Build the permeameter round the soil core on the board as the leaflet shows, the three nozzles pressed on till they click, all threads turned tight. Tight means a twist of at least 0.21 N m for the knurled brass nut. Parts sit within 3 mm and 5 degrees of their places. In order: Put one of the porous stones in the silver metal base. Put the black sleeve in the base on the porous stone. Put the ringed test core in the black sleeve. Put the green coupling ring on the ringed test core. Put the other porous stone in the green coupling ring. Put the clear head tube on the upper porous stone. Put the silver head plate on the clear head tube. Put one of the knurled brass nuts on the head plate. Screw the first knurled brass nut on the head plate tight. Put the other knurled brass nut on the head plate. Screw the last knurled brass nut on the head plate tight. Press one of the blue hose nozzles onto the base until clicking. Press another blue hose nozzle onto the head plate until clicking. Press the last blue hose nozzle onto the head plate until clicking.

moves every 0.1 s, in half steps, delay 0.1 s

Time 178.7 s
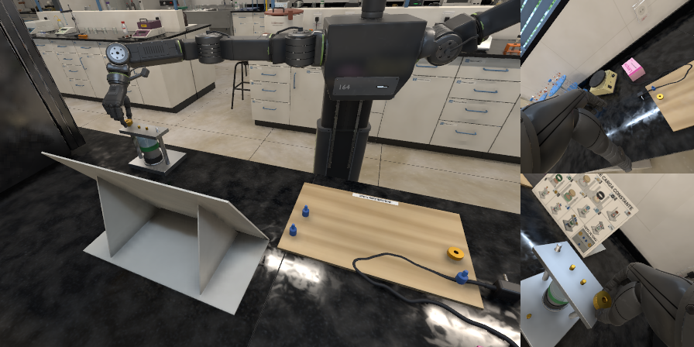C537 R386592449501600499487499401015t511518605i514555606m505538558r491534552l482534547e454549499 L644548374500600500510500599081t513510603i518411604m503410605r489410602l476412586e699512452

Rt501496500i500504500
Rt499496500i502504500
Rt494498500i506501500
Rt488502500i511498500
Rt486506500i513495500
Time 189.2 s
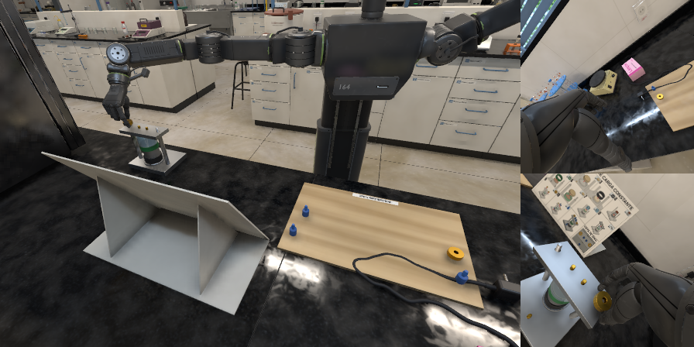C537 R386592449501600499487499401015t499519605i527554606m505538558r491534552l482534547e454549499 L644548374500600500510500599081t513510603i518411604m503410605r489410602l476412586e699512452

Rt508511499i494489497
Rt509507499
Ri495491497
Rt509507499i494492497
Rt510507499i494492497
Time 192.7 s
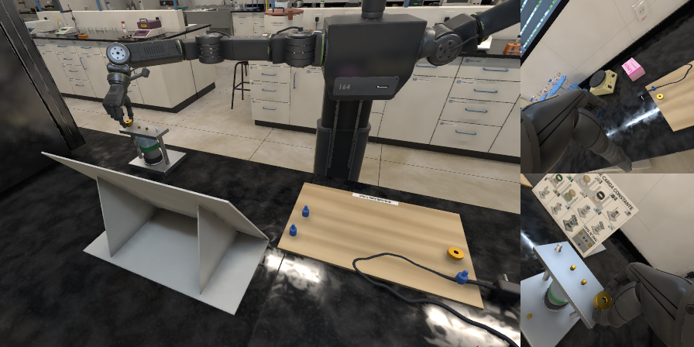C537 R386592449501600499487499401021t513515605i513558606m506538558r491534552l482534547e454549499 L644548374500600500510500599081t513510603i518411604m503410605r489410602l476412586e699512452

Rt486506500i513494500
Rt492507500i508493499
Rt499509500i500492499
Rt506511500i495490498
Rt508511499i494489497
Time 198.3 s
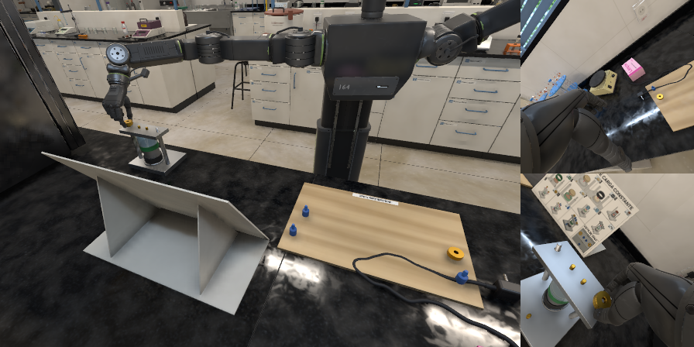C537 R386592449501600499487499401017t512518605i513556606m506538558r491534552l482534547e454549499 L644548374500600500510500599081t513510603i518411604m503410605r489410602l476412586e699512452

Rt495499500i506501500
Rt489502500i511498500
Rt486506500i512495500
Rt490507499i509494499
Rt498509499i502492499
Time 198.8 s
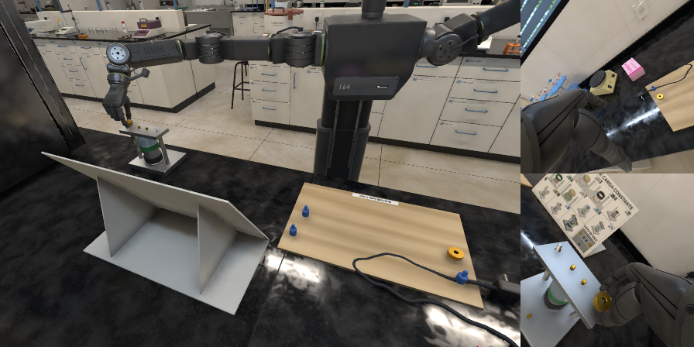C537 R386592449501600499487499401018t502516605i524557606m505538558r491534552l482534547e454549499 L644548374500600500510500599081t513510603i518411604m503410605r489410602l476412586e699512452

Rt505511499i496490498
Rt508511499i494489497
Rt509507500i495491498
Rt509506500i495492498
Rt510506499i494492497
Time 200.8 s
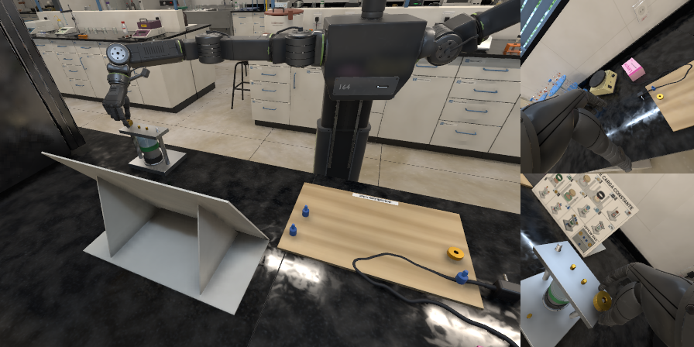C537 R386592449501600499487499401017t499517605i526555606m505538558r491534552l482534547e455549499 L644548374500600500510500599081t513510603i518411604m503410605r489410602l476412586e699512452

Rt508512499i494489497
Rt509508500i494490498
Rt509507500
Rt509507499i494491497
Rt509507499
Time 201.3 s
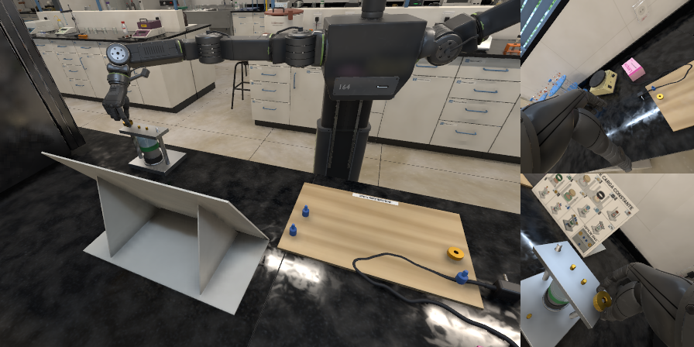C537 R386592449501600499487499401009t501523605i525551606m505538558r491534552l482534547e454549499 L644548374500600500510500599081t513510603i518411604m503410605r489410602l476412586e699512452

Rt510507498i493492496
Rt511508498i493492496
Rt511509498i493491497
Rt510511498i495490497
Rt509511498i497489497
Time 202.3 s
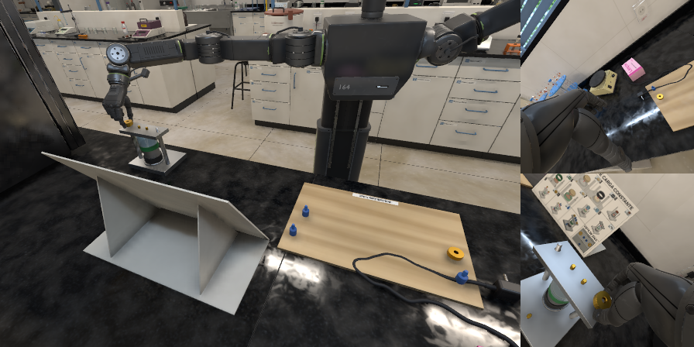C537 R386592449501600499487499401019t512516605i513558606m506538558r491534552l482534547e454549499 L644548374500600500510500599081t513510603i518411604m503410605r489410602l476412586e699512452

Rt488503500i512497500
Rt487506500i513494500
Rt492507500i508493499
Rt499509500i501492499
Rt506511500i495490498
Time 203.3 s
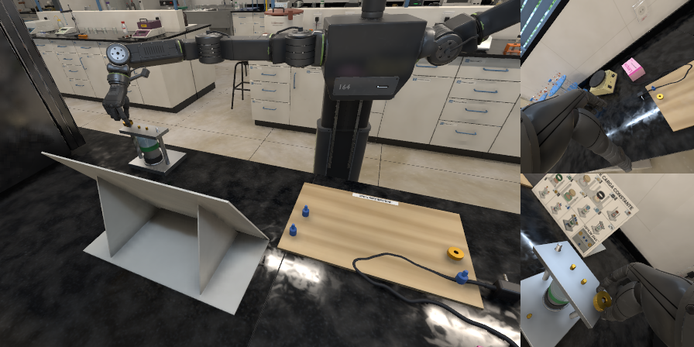C537 R386592449501600499487499401008t501523605i525551606m505538558r491534552l482534547e454549499 L644548374500600500510500599081t513510603i518411604m503410605r489410602l476412586e699512452

Rt511507498i493492496
Rt511509498i494492497
Rt510510498i494491497
Rt509511498i496490497
hold
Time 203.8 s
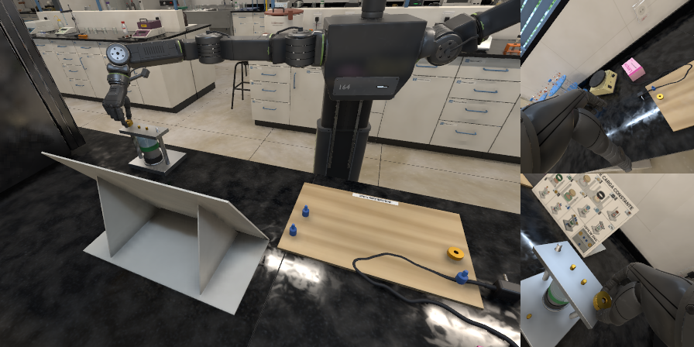C537 R386592449501600499487499401015t508519605i516554606m505538558r491534552l482534547e454549499 L644548374500600500510500599081t513510603i518411604m503410605r489410602l476412586e699512452

Rt503499500i498501500
Rt502496499i499504499
Rt500496499
Rt495498500i505502500
Rt489501500i510499500
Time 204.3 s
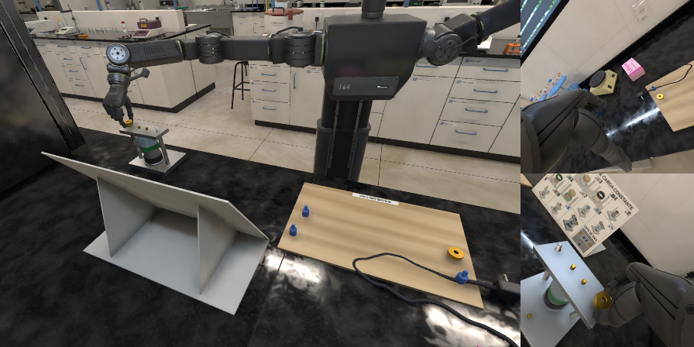C537 R386592449501600499487499401020t513515605i513558605m506538558r491534552l482534547e454549499 L644548374500600500510500599081t513510603i518411604m503410605r489410602l476412586e699512452

Rt486505500i513495500
Rt489507500i510493500
Rt497508500i504493500
Rt504510500i497491499
Rt508512499i494489497
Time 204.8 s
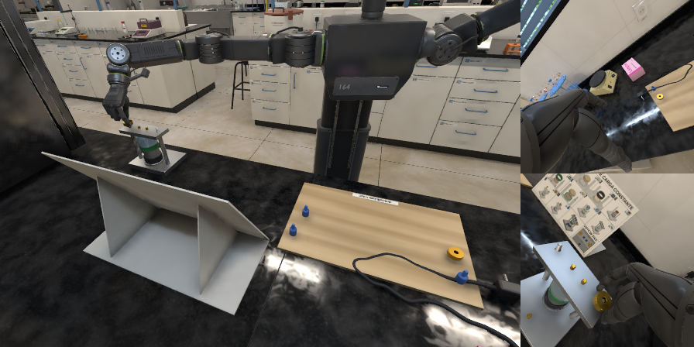C537 R386592449501600499487499401012t498521605i527552606m505538558r491534552l482534547e454549499 L644548374500600500510500599081t513510603i518411604m503410605r489410602l476412586e699512452

Rt509508500
Ri494491497
Rt510506499
Rt510507499i494492497
Rt511508498i494492496
Rt511508498i493491496
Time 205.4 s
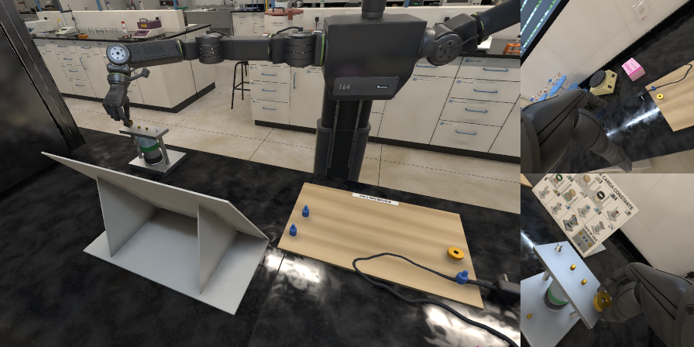C537 R386592449501600499487499401011t502521605i523552606m505538558r491534552l482534547e454549499 L644548374500600500510500599081t513510603i518411604m503410605r489410602l476412586e699512452

Rt511509498i494491497
Rt510510498i495490497
Rt509511498i497489497
Rt504500500i497500500
Rt502497500i498502500
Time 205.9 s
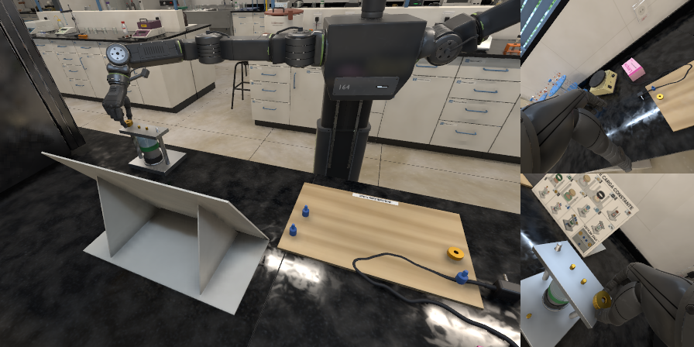C537 R386592449501600499487499401016t511518605i514555606m506538558r491534552l482534547e454549499 L643548374500600500510500599081t513510603i518411604m503410605r489410602l476412586e699512452

Rt501496500i500503500
Rt498497499i503502499
Rt492500500i508500500
Rt487504500i512497500
Rt487506500i512494500
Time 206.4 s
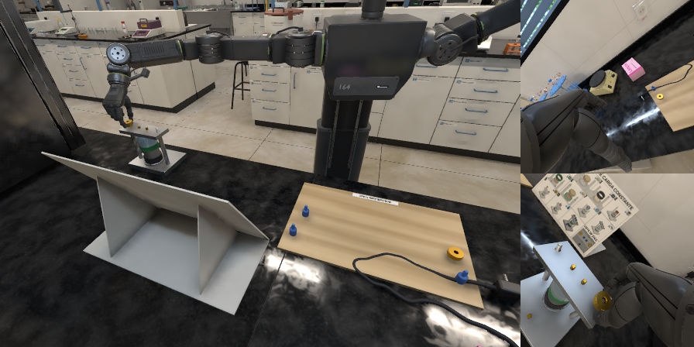C537 R386592449501600499487499401021t509514605i516558606m506538558r491534552l482534547e454549499 L644548374500600500510500599081t513510603i518411604m503410605r489410602l476412586e699512452

Rt493507500i507493500
R502498502t501509500i499491499
Rt507512499i494489497
Rt508511499i494489497
Rt509507499i495491497
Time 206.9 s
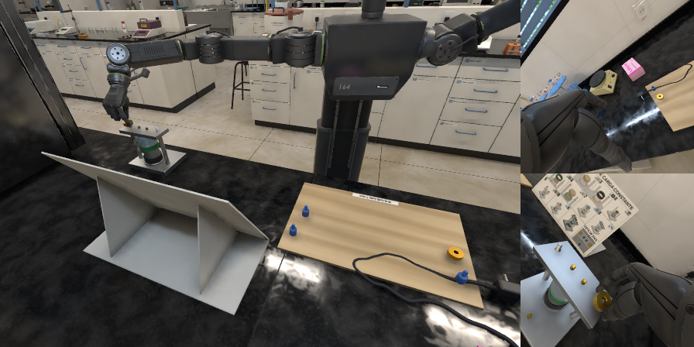C537 R386592449501600499487499401008t499524605i526550606m505538558r491534552l482534547e454549499 L644548374500600500510500599081t513510603i518411604m503410605r489410602l476412586e699512452

hold
Rt510506499i494492497
Rt510507499i493492497
Rt511507498i493492496
Rt511509498i493492496
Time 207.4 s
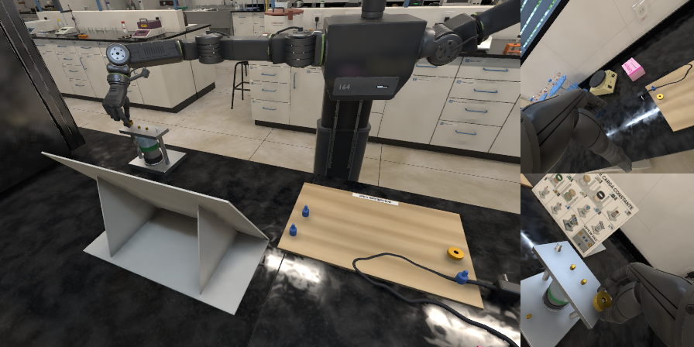C537 R386592449501600499487499401011t503521605i522552606m505538558r491534552l482534547e454549499 L644548374500600500510500599081t513510603i518411604m503410605r489410602l476412586e699512452

Rt510510498
Rt509511498i496490497
hold
Rt503498500i498502500
Rt501496500i499504500
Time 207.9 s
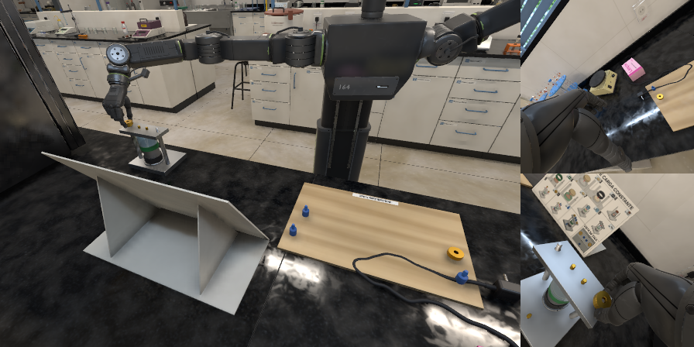C537 R386592449501600499487499401016t512518605i514555606m506538558r491534552l482534547e454549499 L644548374500600500510500599081t513510603i518411604m503410605r489410602l476412586e699512452

Rt499496500i501504500
Rt494498500i506501500
Rt488502500i511498500
Rt487505500i513495500
Rt491507500i509493500
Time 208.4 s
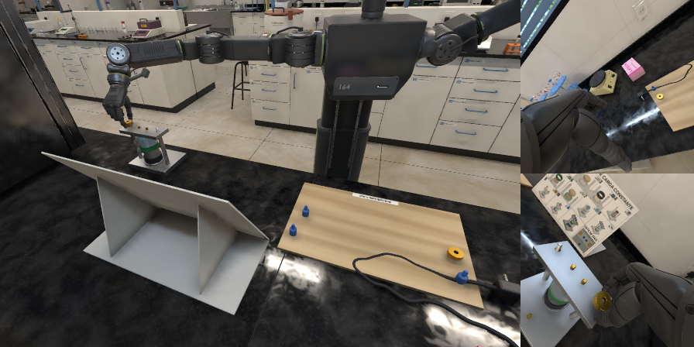C537 R386592449501600499487499401021t507515605i519558606m505538558r491534552l482534547e454549499 L644548374500600500510500599081t513510603i518411604m503410605r489410602l476412586e699512452

Rt498509500i502492499
Rt505511499i496490498
Rt508512499i494489497
Rt509507499i494491497
hold
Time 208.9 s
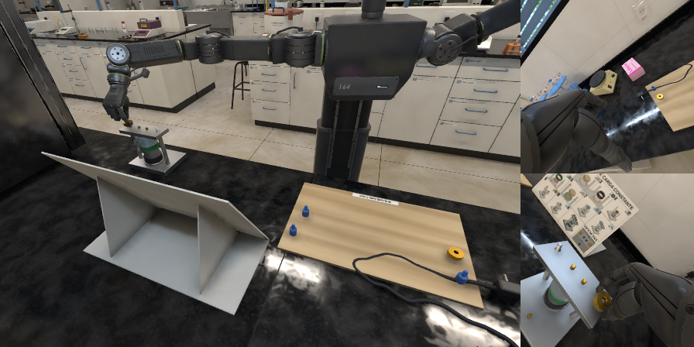C537 R386592449501600499487499401008t499524605i526550606m505538558r491534552l482534547e454549499 L644548374500600500510500599081t513510603i518411604m503410605r489410602l476412586e699512452

Rt510506499i494492497
Rt510507499i494492497
Rt510508499i493492497
Rt510509498i493491496
Rt510510498i494491497
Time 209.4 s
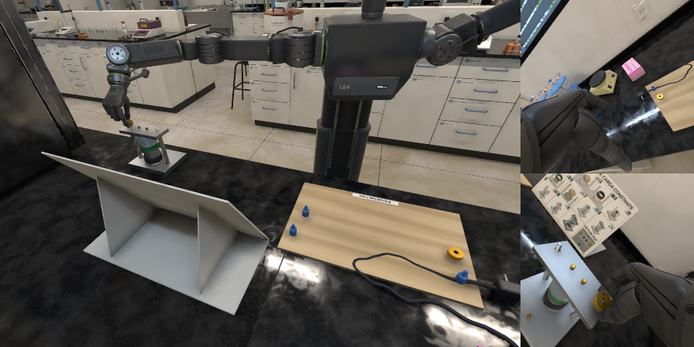C537 R386592449501600499487499401013t504520605i521553606m505538558r491534552l482534547e454549499 L644548374500600500510500599081t513510603i518411604m503410605r489410602l476412586e699512452

Rt509511498i495490497
Rt508511497
Rt503499499i498500499
Rt501496499i499503499
Rt500496500i500504500
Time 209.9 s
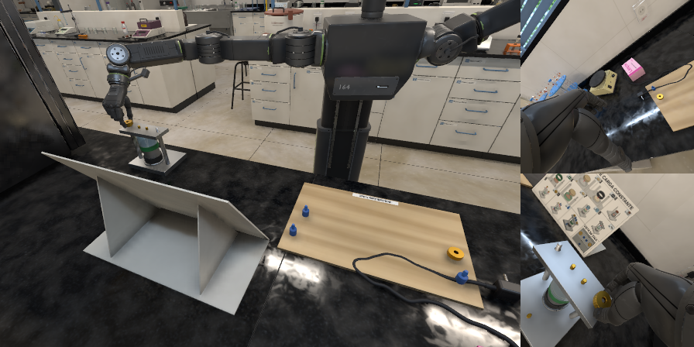C537 R386592449501600499487499401016t512518605i513556606m506538558r491534552l482534547e454549499 L644548374500600500510500599081t513510603i518411604m503410605r489410602l476412586e699512452

Rt496498500i504502500
Rt491501500i510499500
Rt487504500i513496500
Rt488506500i512494500
Rt495508500i505493499
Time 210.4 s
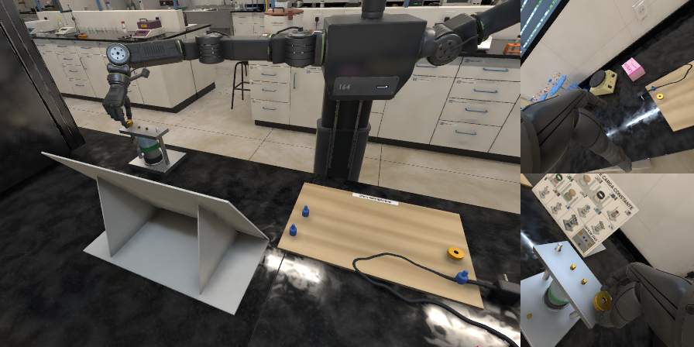C537 R386592449501600499487499401019t504516605i522557606m505538558r491534552l482534547e454549499 L644548374500600500510500599081t513510603i518411604m503410605r489410602l476412586e699512452

Rt502510500i498491499
Rt507512499i493489497
Rt509508500
hold
Rt509507499i495492497
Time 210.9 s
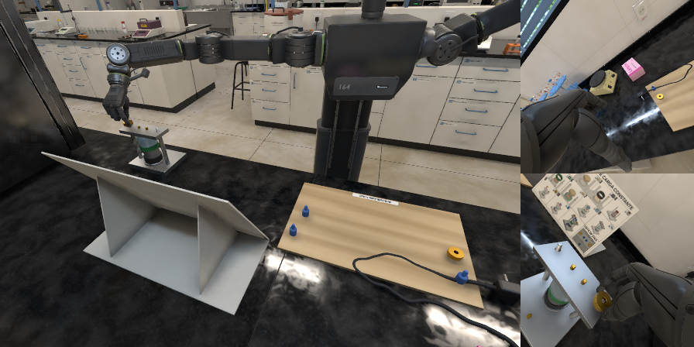C537 R386592449501600499487499401008t500523605i525551605m505538558r491534552l482534547e454549499 L644548374500600500510500599081t513510603i518411604m503410605r489410602l476412586e699512452

Rt510507499i494492497
Rt510507499i493492497
Rt511508498
Rt511509498i494491497
Rt510510498i495490497
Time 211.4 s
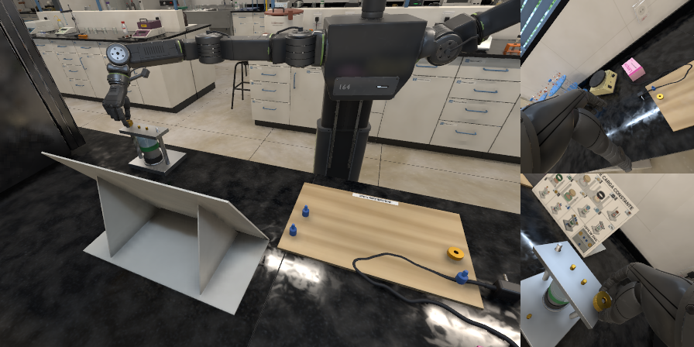C537 R386592449501600499487499401013t505520605i520553606m505538558r491534552l482534547e454549499 L644548374500600500510500599081t513510603i518411604m503410605r489410602l476412586e699512452

Rt509511498i496490497
Rt504501500i497500500
Rt502498499i498502499
Rt501496499i499504499
Rt499497499i502503499
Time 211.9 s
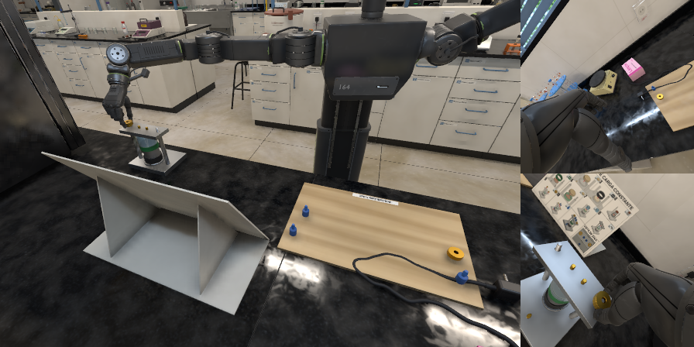C537 R386592449501600499487499401018t511517605i513556606m506538558r491534552l482534547e454549499 L644548374500600500510500599081t513510603i518411604m503410605r489410602l476412586e699512452

Rt493499500i507501500
Rt488503500i512497500
Rt487506500i513494500
Rt492508500i508493500
Rt500509500i501492499
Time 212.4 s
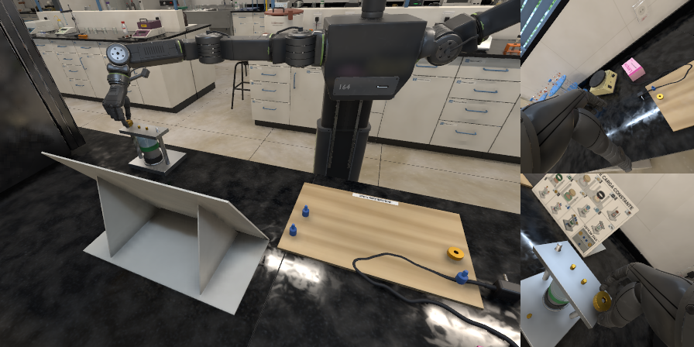C537 R386592449501600499487499401018t501517604i524556605m505538558r491534552l482534547e454549499 L644548374500600500510500599081t513510603i518411604m503410605r489410602l476412586e699512452

Rt506511500i495489498
Rt508511499i493489497
Rt509507500i494491498
hold
Rt509507499i494492497
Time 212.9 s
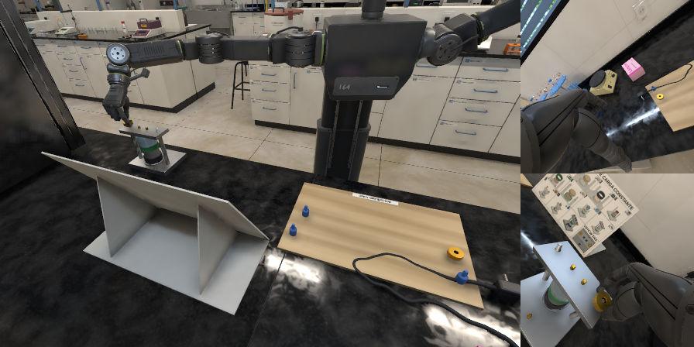C537 R386592449501600499487499401008t500523605i525551606m505538558r491534552l482534547e454549499 L644548374500600500510500599081t513510603i518411604m503410605r489410602l476412586e699512452

Rt510507499
Rt510507498i493492496
Rt511509498i494491496
Rt510510498i494491497
Rt510511498i496490497
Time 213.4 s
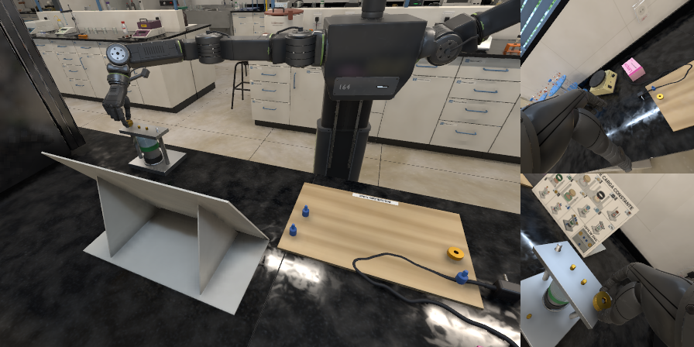C537 R386592449501600499487499401014t506519605i518554606m505538558r491534552l482534547e454549499 L644548374500600500510500599081t513510603i518411604m503410605r489410602l476412586e699512452

hold
Rt503499500i498501500
Rt501496500i499504500
Rt499496500i500504500
Rt495498499i505502499
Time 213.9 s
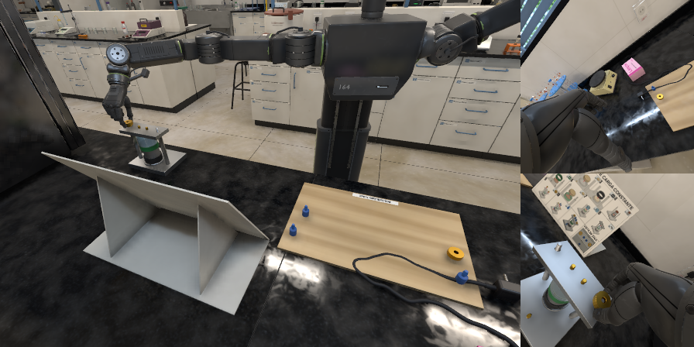C537 R386592449501600499487499401018t512517605i513557606m506538558r491534552l482534547e454549499 L644548374500600500510500599081t513510603i518411604m503410605r489410602l476412586e699512452

Rt489501500i510499500
R502500502t487505500i513495500
Rt490507500i510493500
Rt497508499i504492499
Rt504510499i497490498
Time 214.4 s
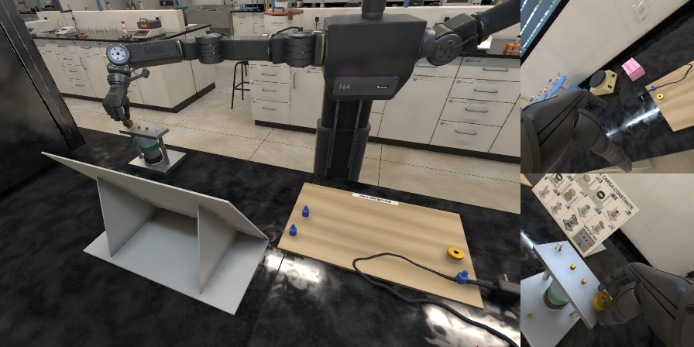C537 R386592449501600499487499401015t499518605i526555606m505538558r491534552l482534547e454549499 L644548374500600500510500599081t513510603i518411604m503410605r489410602l476412586e699512452

Rt507511499i493489497
Rt509508500
Ri495491498
Rt509507499i495492497
Rt510507499i494492497
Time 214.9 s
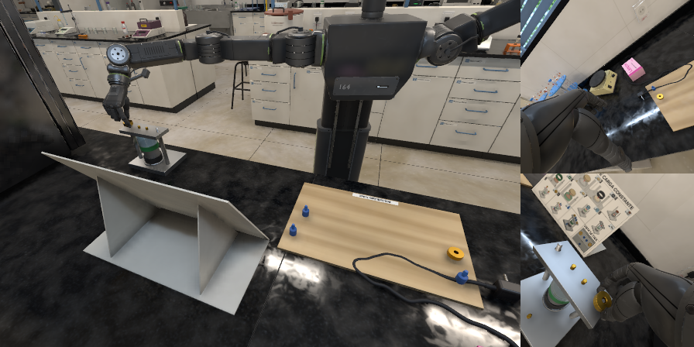C537 R386592449501600499487499401009t501523605i525551606m505538558r491534552l482534547e454549499 L644548374500600500510500599081t513510603i518411604m503410605r489410602l476412586e699512452

Rt511507498i493492496
Rt511508498i493492496
Rt510510498i494491497
Rt510511498i496490497
Ri497490497
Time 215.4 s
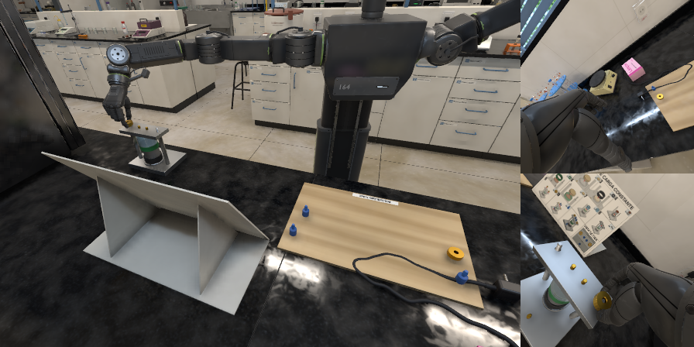C537 R386592449501600499487499401015t507518605i517554606m505538558r491534552l482534547e454549499 L644548374500600500510500599081t513510603i518411604m503410605r489410602l476412586e699512452

Rt504500500i498500500
Rt502497500i499503500
Rt501496500i500504500
Rt498498500i503502500
Rt492500500i508500500
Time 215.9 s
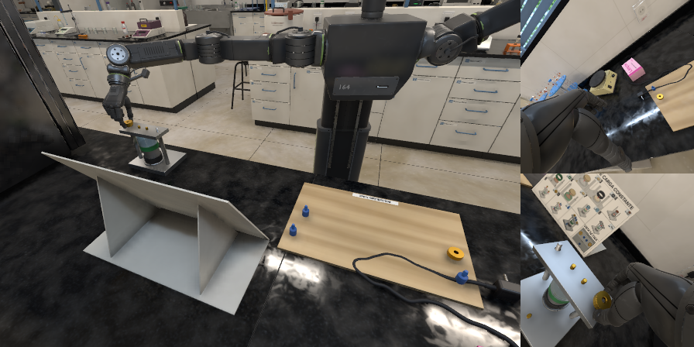C537 R386592449501600499487499401020t512515605i513558606m506538558r491534552l482534547e454549499 L644548374500600500510500599081t513510603i518411604m503410605r489410602l476412586e699512452

Rt487504500i512496500
Rt487506500i512494500
Rt493507499i506493499
Rt501509499i499491498
Rt507511499i494489497
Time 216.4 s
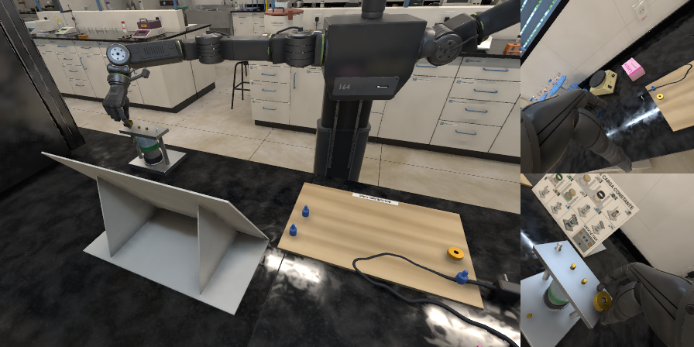C537 R386592449501600499487499401014t498519605i527553606m505538558r491534552l482534547e454549499 L644548374500600500510500599081t513510603i518411604m503410605r489410602l476412586e699512452

Rt508510499i494489497
Rt509507500i495492498
Rt509506500
Rt510506499i494492497
Rt510507499i493492497
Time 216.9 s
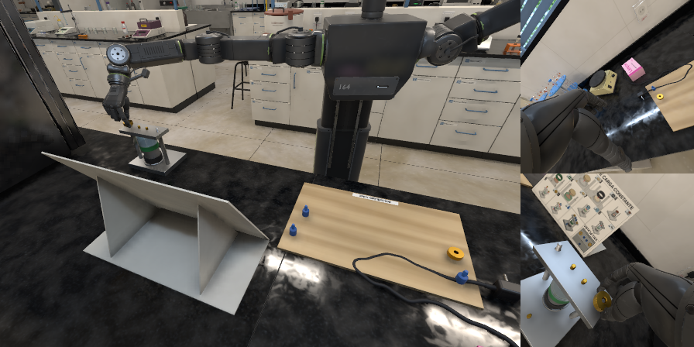C537 R386592449501600499487499401009t501523605i524551606m505538558r491534552l482534547e454549499 L644548374500600500510500599081t513510603i518411604m503410605r489410602l476412586e699512452

Rt511507498
Rt511509498i494491496
Rt511510498i495491497
Ri496490497
hold
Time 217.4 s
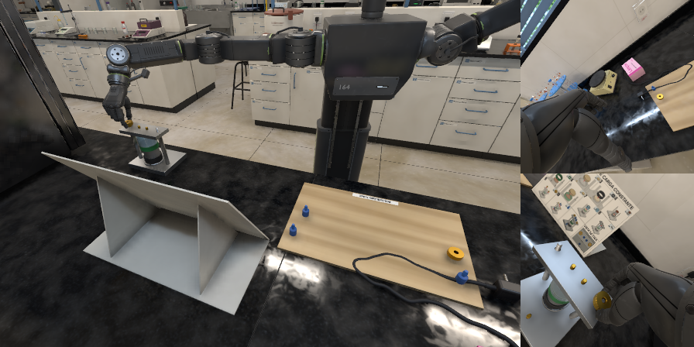C537 R386592449501600499487499401015t509518605i515554606m505538558r491534552l482534547e454549499 L644548374500600500510500599081t513510603i518411604m503410605r489410602l476412586e699512452

Rt502499500i498502500
Rt501496500i499504500
Rt500496500i501504500
Rt495498499i506502499
Rt489502500i511498500
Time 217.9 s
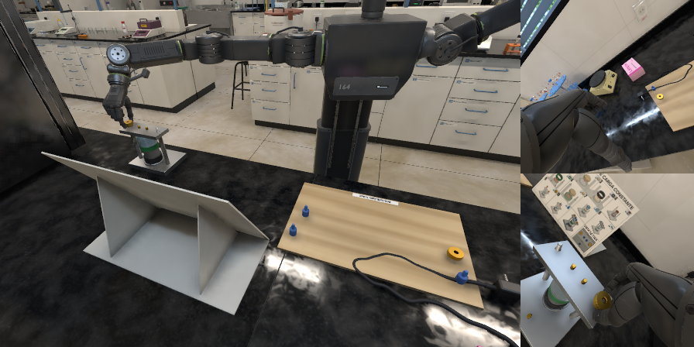C537 R386592449501600499487499401021t512515605i514559606m506538558r491534552l482534547e454549499 L644548374500600500510500599081t513510603i518411604m503410605r489410602l476412586e699512452

Rt486505500i513495500
Rt490507500i509493500
Rt498509500i502492499
Rt505511500i496490498
Rt508511499i493489497
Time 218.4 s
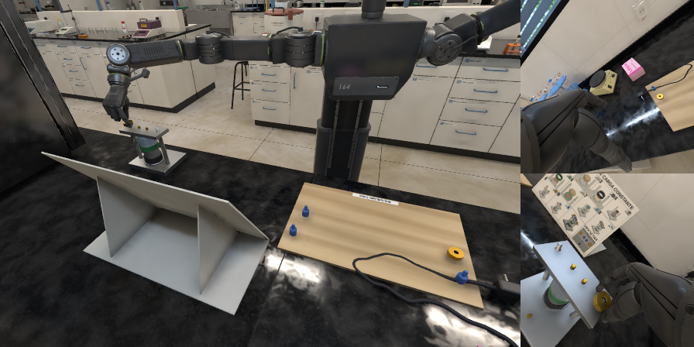C537 R386592449501600499487499401010t498522605i527551606m505538558r491534552l482534547e454549499 L644548374500600500510500599081t513510603i518411604m503410605r489410602l476412586e699512452

Rt509507500i494491498
Ri495491497
Rt510507499i495492497
Rt510507499i494492497
Rt511508498i493492496
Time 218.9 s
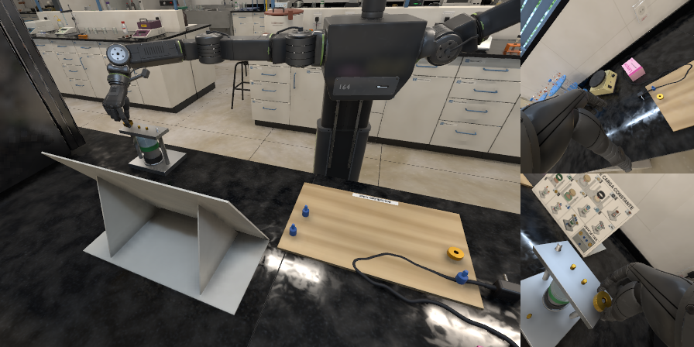C537 R386592449501600499487499401011t501522605i523552606m505538558r491534552l482534547e454549499 L644548374500600500510500599081t513510603i518411604m503410605r489410602l476412586e699512452

Rt511509498
Rt511510498i495491497
Rt510510498i496490497
hold
Rt504499500i497500500
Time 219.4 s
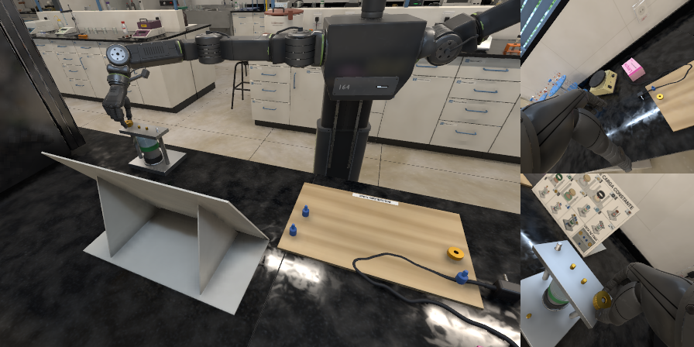C537 R386592449501600499487499401016t510518605i515555606m505538558r491534552l482534547e454549499 L643548374500600500510500599081t513510603i518411604m503410605r489410602l476412586e699512452

Rt502497500i498503500
Rt502496500i500504500
Rt498498499i504502499
Rt491501500i509499500
Rt487504500i513496500
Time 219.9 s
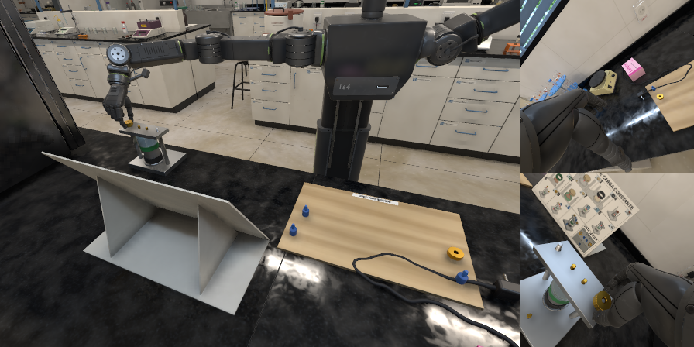C537 R386592449501600499487499401021t511515605i515558605m506538558r491534552l482534547e454549499 L644548374500600500510500599081t513510603i518411604m503410605r489410602l476412586e699512452

Rt487506500i511494500
Rt495508499i505493499
Rt502510499i498491498
Rt508512499i494489497
Rt509507500i494491498
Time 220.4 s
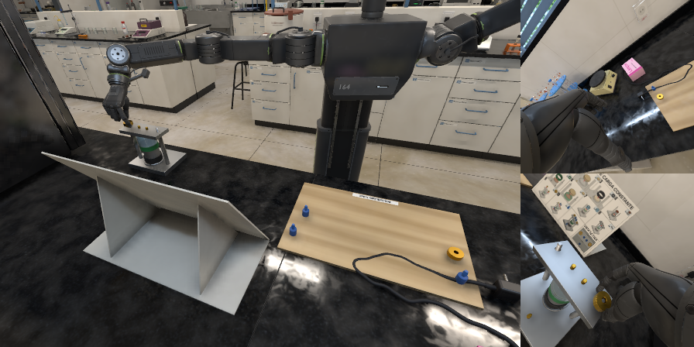C537 R386592449501600499487499401008t499524604i526550605m505538558r491534552l482534547e454549499 L644548374500600500510500599081t513510603i518411604m503410605r489410602l476412586e699512452

hold
Rt509506500i494492498
Rt509507499i494492497
Rt510507499i494492497
Rt511508498i494492496
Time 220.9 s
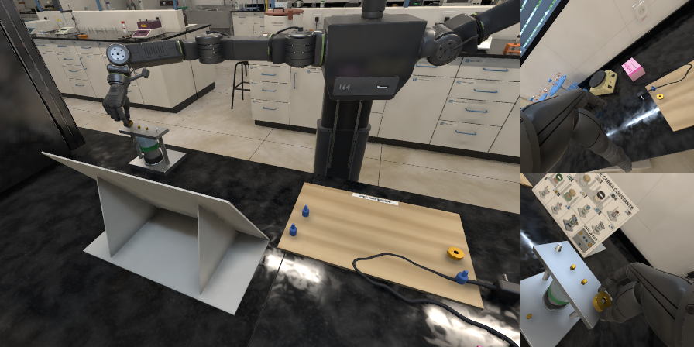C537 R386592449501600499487499401011t502521605i522552606m505538558r491534552l482534547e454549499 L644548374500600500510500599081t513510603i518411604m503410605r489410602l476412586e699512452

Rt511509498i494491497
Rt510510498
Rt509511498i497490497
Rt504500500i497500500
Rt502498499i498502499
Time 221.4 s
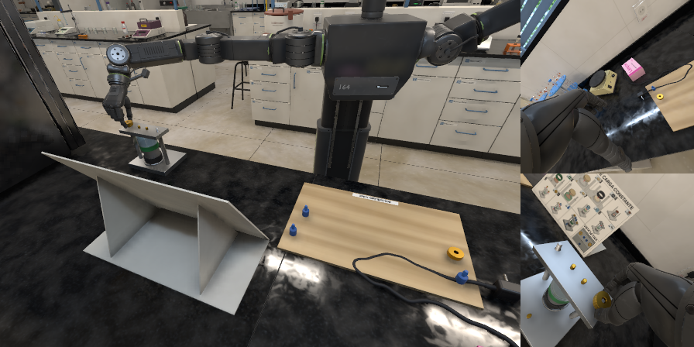C537 R386592449501600499487499401016t511518605i514555606m506538558r491534552l482534547e454549499 L644548374500600500510500599081t513510603i518411604m503410605r489410602l476412586e699512452

Rt501496499i499504499
Rt499497500i502503500
Rt493499500i507501500
Rt488503500i512497500
Rt487506500i513494500
